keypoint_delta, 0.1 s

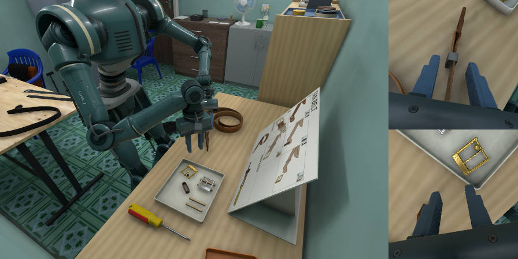R 0 483 498, 3 99 -10, -92 -1 -39, 32. L 49 522 665, 4 66 -75, -100 0 -5, 36. Base. Camera 568, 0 63 78, 100 1 0

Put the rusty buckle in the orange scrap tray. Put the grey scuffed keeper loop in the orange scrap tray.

R517503514497500504493500516 L500500500500500500500500500 B500500500
